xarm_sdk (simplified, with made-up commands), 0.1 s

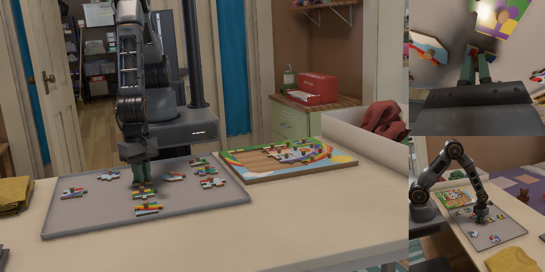R 443 -86 31, 0 0 -100, 48 -88 0, 11. Base. Camera 1554 -85 424, -95 16 -26, 19 98 -9
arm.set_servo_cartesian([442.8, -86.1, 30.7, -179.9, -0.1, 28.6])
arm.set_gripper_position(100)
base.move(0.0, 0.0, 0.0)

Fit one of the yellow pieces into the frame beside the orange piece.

arm.set_servo_cartesian([445.0, -66.7, 57.1, -179.9, 0.0, 25.1])
arm.set_gripper_position(0)
base.move(0.1, 0.0, 0.0)
